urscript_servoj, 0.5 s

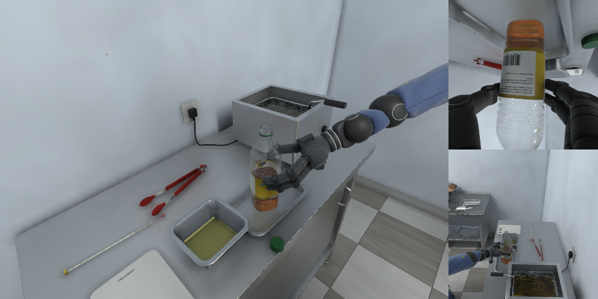R joints 68 53 -100 109 0 -8 -20, 817 -72 131, 55 73 -40, -80 60 0, 74, tips 0 -49 176, 15 47 178, -15 47 177. Torso joints 875. Camera 503 351 551, 64 -54 -54, -68 -73 -8
servoj([1.1874, 0.9328, -1.7367, 1.9054, -0.0086, -0.1401, -0.3454])
rq_move(132)
set_thumb([0.000, -0.049, 0.176])
set_index([0.015, 0.047, 0.178])
set_middle([-0.015, 0.047, 0.177])
set_torso([0.875])

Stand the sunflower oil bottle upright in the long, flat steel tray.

servoj([1.1843, 0.9554, -1.7364, 1.9214, -0.0081, -0.1347, -0.3525])
rq_move(93)
set_thumb([0.000, -0.062, 0.176])
set_index([0.015, 0.058, 0.178])
set_middle([-0.015, 0.058, 0.178])
